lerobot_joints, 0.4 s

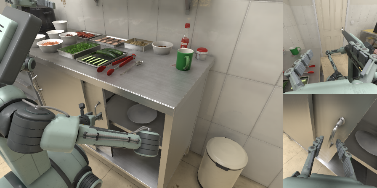R joints 57 37 -108 133 -19 -73 -90, 450 25 634, 79 42 -45, 47 -88 0, 46. L joints 71 37 -2 111 -48 80 5, 351 112 1208, -13 -99 -7, -98 12 17, 116. Torso joints 205. Camera -22 -610 1273, 70 46 -55, 55 -83 1
{"right_j1.pos": 57.2, "right_j2.pos": 36.7, "right_j3.pos": -107.8, "right_j4.pos": 132.6, "right_j5.pos": -19.0, "right_j6.pos": -73.3, "right_j7.pos": -90.3, "right_grip.pos": 39, "left_j1.pos": 71.5, "left_j2.pos": 37.1, "left_j3.pos": -2.3, "left_j4.pos": 110.7, "left_j5.pos": -47.7, "left_j6.pos": 80.4, "left_j7.pos": 5.2, "left_grip.pos": 100, "t1.pos": 205.5}

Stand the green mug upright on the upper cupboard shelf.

{"right_j1.pos": 60.4, "right_j2.pos": 53.1, "right_j3.pos": -114.5, "right_j4.pos": 141.6, "right_j5.pos": -24.6, "right_j6.pos": -62.6, "right_j7.pos": -90.9, "right_grip.pos": 39, "left_j1.pos": 71.3, "left_j2.pos": 37.1, "left_j3.pos": -2.2, "left_j4.pos": 110.9, "left_j5.pos": -47.7, "left_j6.pos": 80.4, "left_j7.pos": 5.1, "left_grip.pos": 100, "t1.pos": 206.7}
